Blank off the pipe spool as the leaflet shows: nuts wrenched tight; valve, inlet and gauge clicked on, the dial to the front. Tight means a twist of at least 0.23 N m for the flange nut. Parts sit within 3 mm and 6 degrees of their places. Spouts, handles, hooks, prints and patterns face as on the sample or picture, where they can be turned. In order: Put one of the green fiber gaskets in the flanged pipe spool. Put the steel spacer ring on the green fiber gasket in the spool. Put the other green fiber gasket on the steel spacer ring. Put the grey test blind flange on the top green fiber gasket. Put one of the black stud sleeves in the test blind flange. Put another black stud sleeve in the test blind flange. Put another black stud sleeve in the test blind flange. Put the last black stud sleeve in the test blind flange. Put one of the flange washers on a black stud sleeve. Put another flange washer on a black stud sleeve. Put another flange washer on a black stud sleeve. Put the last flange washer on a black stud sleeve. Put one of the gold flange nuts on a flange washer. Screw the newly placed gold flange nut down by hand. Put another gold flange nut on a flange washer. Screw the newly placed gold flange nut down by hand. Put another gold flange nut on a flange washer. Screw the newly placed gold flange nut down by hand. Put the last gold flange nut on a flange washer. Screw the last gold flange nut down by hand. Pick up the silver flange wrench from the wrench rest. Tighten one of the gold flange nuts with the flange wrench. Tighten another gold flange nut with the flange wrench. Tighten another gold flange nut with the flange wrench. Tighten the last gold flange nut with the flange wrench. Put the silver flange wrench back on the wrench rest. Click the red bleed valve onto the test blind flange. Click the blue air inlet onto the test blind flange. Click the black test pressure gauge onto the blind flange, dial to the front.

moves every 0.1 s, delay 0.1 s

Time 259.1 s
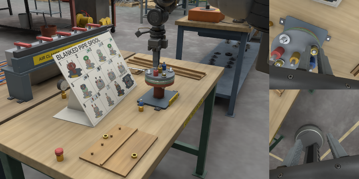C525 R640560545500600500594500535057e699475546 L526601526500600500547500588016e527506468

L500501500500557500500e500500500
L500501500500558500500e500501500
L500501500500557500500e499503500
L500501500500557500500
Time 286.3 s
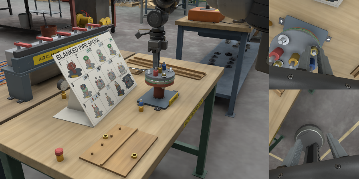C525 R640560545500600500594500535057e699475546 L526602526500600500546500589016e527508468

L500500500500557500500
L500500500500557500500e499501500
L500500500500557500500e497501499
L500500500500557500500e497501499
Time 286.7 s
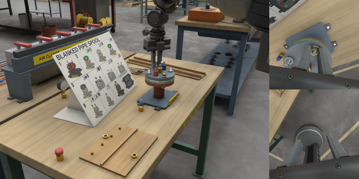C525 R640560545500600500594500535057e699475546 L526602526500600500596500527016e527507468

L500500500500558499500e500500500
L500500500500557499500e500499500
L500500500500557500500e500499500
L500500500500545500500e499502500
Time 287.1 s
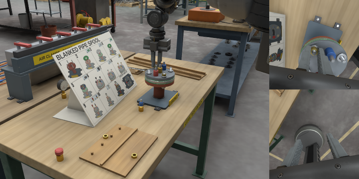C525 R640560545500600500594500535057e699475546 L526603526500600500586500448016e527508468

L500500500500524500500
hold
hold
hold
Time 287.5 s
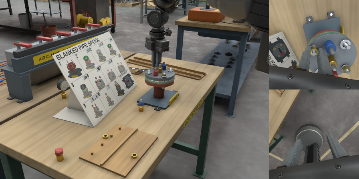C525 R640560545500600500594500535057e699475546 L526603526500600500558500418016e527508468

L500500500500500500510
L500500500500500500508
hold
hold
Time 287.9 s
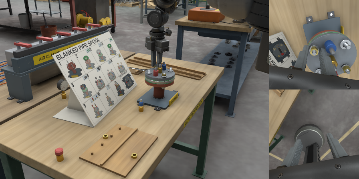C525 R640560545500600500594500535057e699475546 L526603526500600500558500418026e527508468

L500494499
L500483499
L499471498500499500500
L498462496500497500500
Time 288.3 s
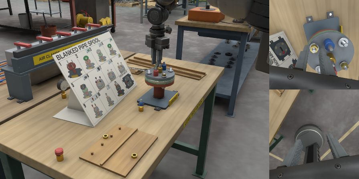C525 R640560545500600500594500535057e699475546 L526598526500600500558500418024e527506468

L494465489500492500500
L488479478500484500500
L481497467500476500500
L475511459500471499500
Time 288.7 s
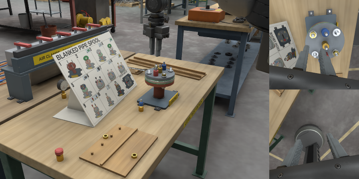C525 R640560545500600500594500535057e699475546 L523587520500600500570500429024e521496463

L473519455500468499500
L474520455500468500500
L475520454500467500500
L475519455500467500500
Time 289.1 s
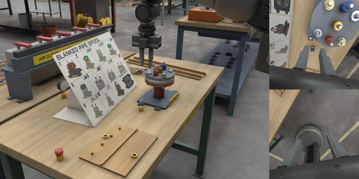C525 R640560545500600500594500535057e699475546 L512594501500600500594500467024e503500448

L475520455499468500500
L474520455499468500500
L474520455500467500500e475513458
L474520455500467500500
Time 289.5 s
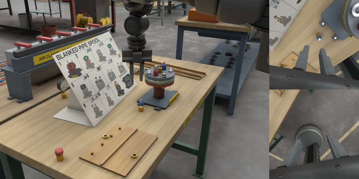C525 R640560545500600500594500535057e699475546 L502602483500600500599500513024e490507431

L475520454500467500500
L475519455500468500500
L475520455500467500500
L474520455500467500500
